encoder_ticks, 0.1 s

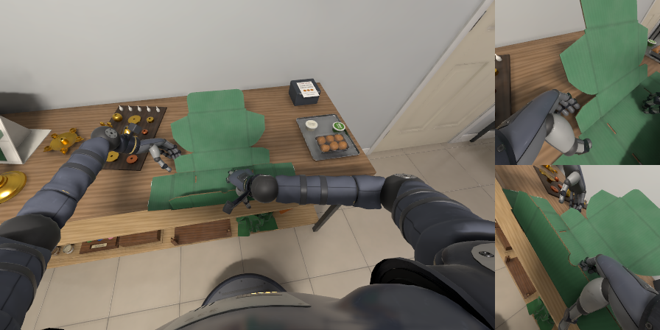R joints 42 34 -83 108 11 -60 61, 454 -38 813, 6 2 -100, 91 42 6, 96, tips 15 -16 120, 21 105 124, 4 106 125, -13 107 122, -28 104 102. L joints 47 30 -46 54 89 -65 -5, 603 183 850, -42 -50 -76, -90 37 25, 63, tips 16 -8 124, 21 -86 125, 4 -85 125, -12 -86 122, -28 -88 109. Torso joints 760. Base. Head -10 55. Camera 118 -12 1461, 57 -10 -82, -17 -98 0
2526,2431,1104,3282,2172,1365,2747,96,15,-16,120,21,105,124,4,106,125,-13,107,122,-28,104,102,2579,2390,1528,2661,3058,1314,1995,63,16,-8,124,21,-86,125,4,-85,125,-12,-86,122,-28,-88,109,760,0,0,2048,1935,2675

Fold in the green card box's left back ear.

2531,2425,1098,3260,2212,1363,2733,92,15,-16,121,21,105,124,4,95,128,-13,107,122,-28,104,102,2576,2392,1529,2667,3058,1319,1994,63,15,-8,124,21,-86,125,4,-85,125,-12,-86,122,-28,-87,109,759,0,0,2048,1935,2675
